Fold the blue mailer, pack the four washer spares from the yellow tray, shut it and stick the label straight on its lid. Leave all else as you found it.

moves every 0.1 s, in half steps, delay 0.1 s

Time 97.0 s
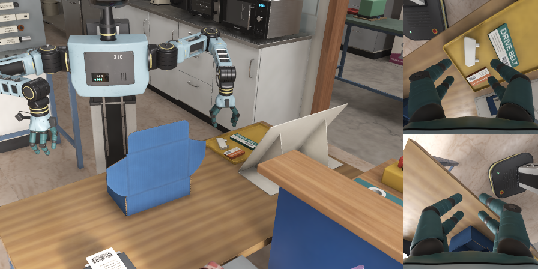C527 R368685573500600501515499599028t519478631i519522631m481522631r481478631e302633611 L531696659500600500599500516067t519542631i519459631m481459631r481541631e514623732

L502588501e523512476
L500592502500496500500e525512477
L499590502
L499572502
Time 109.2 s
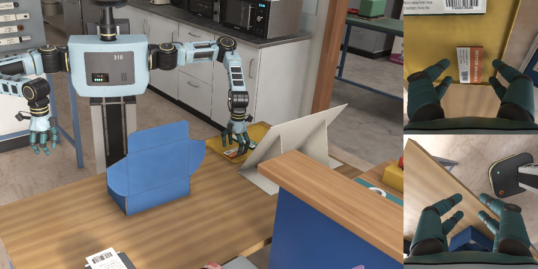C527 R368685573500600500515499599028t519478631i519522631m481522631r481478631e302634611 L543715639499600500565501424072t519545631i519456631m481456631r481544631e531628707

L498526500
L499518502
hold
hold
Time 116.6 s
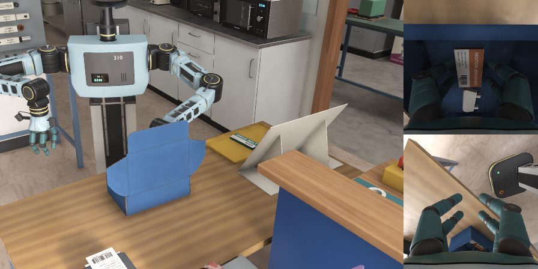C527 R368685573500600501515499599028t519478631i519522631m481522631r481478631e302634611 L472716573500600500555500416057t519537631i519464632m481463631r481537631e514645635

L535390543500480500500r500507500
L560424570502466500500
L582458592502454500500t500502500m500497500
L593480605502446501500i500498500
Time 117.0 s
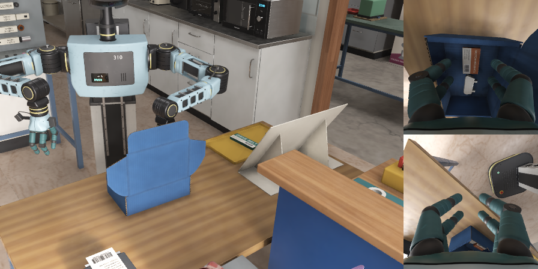C527 R368685573501600501515499599028t519478631i519522631m481522631r481478631e301634611 L476698577500600499562499421068t519543631i519458631m481458631r481542631e521638640

L597492613502444501500
L597498614502442501500
L597498614502442500500
L597498614502442500500
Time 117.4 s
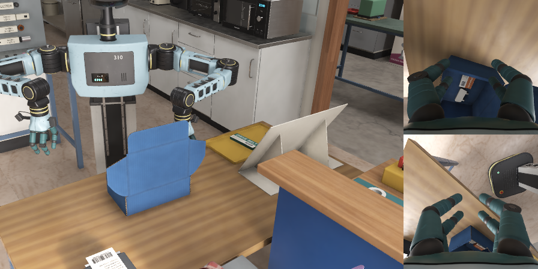C527 R368685573500600501515499599028t519478631i519522631m481522631r481478631e301634611 L490696593499600498581500442071t519543631i519456631m481456631r481543631e531636659

L599498614502442500500
L599498614502442501500
L599500614502442501500
L597500614504442501500
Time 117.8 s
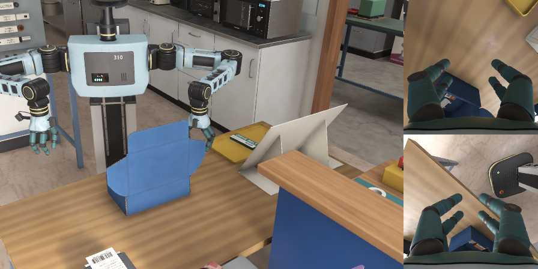C527 R368685573500600501515499599028t519478631i519522631m481522631r481478631e302634611 L505695610500600498595500469071t519544631i519456631m481456631r481543631e535633681

L597500614504440499500e476476633
L597498614502442500500e464482626
L597498613502442500500
L595498613502442500500
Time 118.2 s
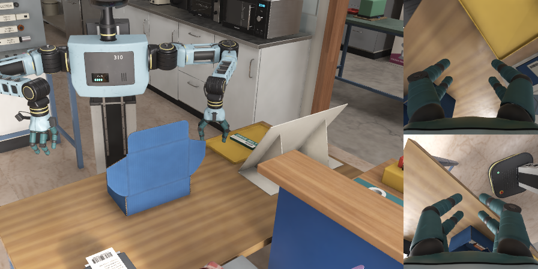C527 R368685573500600501515499599028t519478631i519522631m481522631r481478631e302634611 L521695627500600499600500500071t519544631i519456631m481456631r481543631e532629703

L595498613502442500500
L597498613502442500500
L597498613502442500500
L597498613502442500500e451490563
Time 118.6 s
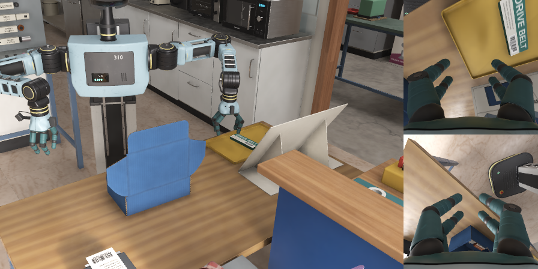C527 R368685573500600501515499599028t519478631i519522631m481522631r481478631e302634611 L536695644499600499595501531071t519544631i519456631m481456631r481544631e525626719

L597498613502442500500e454492556
L592498608500446500500e461500544
L567498581500460498500
L538498548
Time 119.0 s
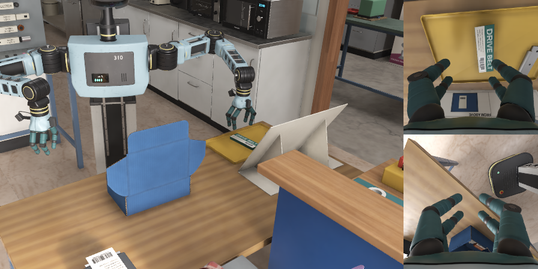C527 R368685573500600501515499599028t519478631i519522631m481522631r481478631e302634611 L551695661499600499582501558071t519544631i519456631m481456631r481544631e517624728

L515500521501490498500
L504498507
hold
hold
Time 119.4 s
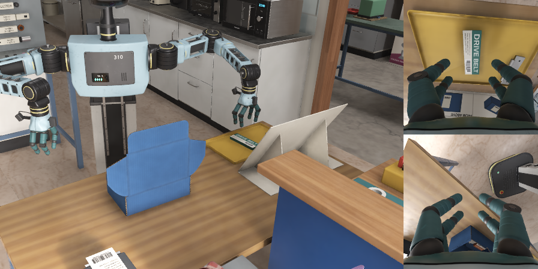C527 R368685573500600501515499599028t519478631i519522631m481522631r481478631e302633611 L556695667500600499575501566071t519544631i519456631m481456631r481544631e515624730

L499528502t500501500i500499500m500499500r500501500
L500556502
L500580502
L500588502
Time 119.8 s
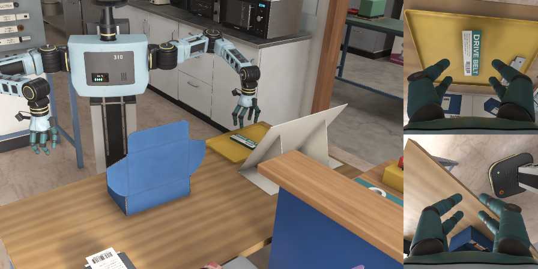C527 R368685573500600500515499599028t519478631i519522631m481522631r481478631e302633611 L556698667500600500575500566072t519544631i519456631m481456631r481544631e516624730

L499590502e518516481
L499588502
L497572503
L499552502
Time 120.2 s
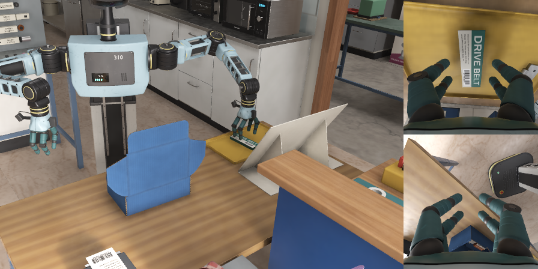C527 R368685573500600501515499599028t519478631i519522631m481522631r481478631e302634611 L556712667500600500575500566072t519544631i519456631m481456631r481544631e519626726

L499536502
L499526502
L499518502
hold
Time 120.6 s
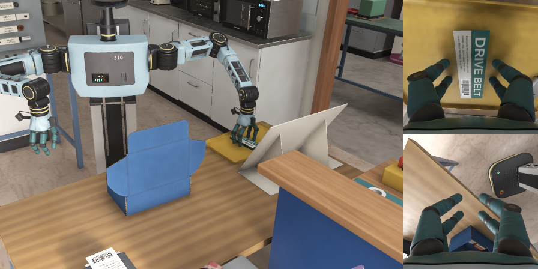C527 R368685573500600501515499599028t519478631i519522631m481522631r481478631e302634611 L556720667500600500575500566072t519544631i519456631m481456631r481544631e521627724

Lt500494500i500505500m500505500r500494500
Li500506500
L499506502m500506500
Lt500494500i500506500m500506500r500494500
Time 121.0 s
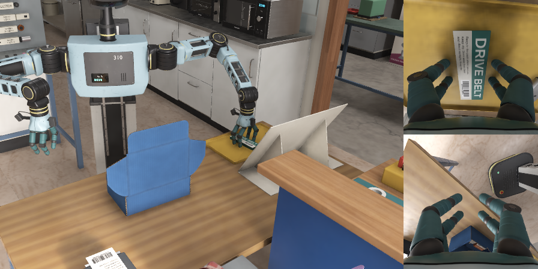C527 R368685573500600501515499599028t519478631i519522631m481522631r481478631e302634611 L556720667500600500575500566069t519542631i519457631m481457631r481542631e521627724

Lt500494500i500506500r500494500
Lt500494501m500506501
Lt500494501i500506501r500494501
Li500506500m500505500
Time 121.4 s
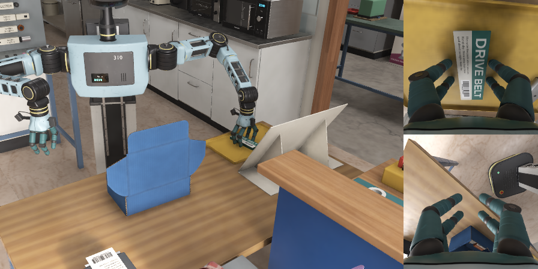C527 R368685573500600501515499599028t519478631i519522631m481522631r481478631e302634611 L556720667500600500575500566061t519538631i519461631m481460631r481537631e521627724

Li500505500r500495500
Lt500495500i500505500m500499500r500495500
Lt500495500i500505500m500498500r500495500
Lr500495500
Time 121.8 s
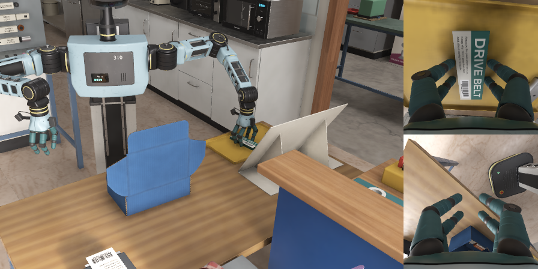C527 R368685573500600501515499599028t519478631i519522631m481522631r481478631e302634611 L556720667501600500575500566055t519536631i519465631m481463631r481533631e521627724

Lt500495500i500505500r500495500
Lt500495500r500495500
Lt500495500r500499500
Lt500495500i500500501
